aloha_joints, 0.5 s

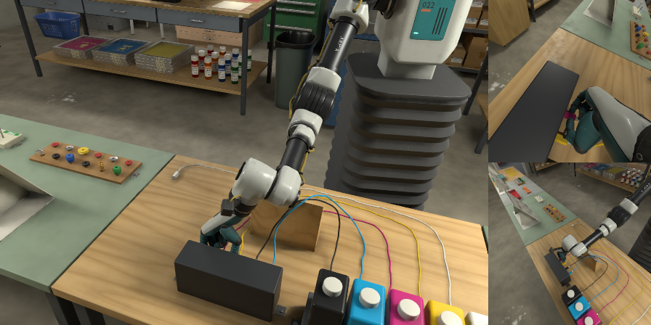R joints 34 19 46 -7 -70 105, 538 -483 38, 34 20 -92, -25 -92 -30, 0, tips 16 37 104, 18 58 107, 7 45 62, -10 43 56, -22 42 51. Torso joints 447. Base. Camera 1098 -396 703, -82 -7 -56, -10 99 3
[0.593, 0.327, 0.797, -0.118, -1.228, 1.836, 0.00, 0.016, 0.037, 0.104, 0.018, 0.058, 0.107, 0.007, 0.045, 0.062, -0.010, 0.043, 0.056, -0.022, 0.042, 0.051, 0.447, 0.000, 0.000, 0.000]

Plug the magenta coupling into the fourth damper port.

[0.575, 0.331, 0.830, -0.109, -1.244, 1.835, 0.09, 0.016, 0.031, 0.106, 0.018, 0.064, 0.108, 0.007, 0.045, 0.062, -0.010, 0.043, 0.055, -0.022, 0.042, 0.050, 0.447, 0.000, 0.000, 0.001]
